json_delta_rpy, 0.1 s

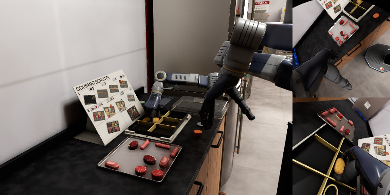R 462 -396 27, 1 1 -100, 52 85 1, 37, tips 15 10 124, 15 79 126, 6 45 63, -10 42 56, -22 42 51. L 303 185 272, -30 22 -93, -76 53 37, 96, tips 15 12 123, 21 -106 124, 4 -106 125, -13 -107 122, -28 -104 102. Base. Camera 567 792 549, -5 -95 -31, -100 6 -3

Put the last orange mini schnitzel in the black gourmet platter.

{"right": {"grip": 0.42}}
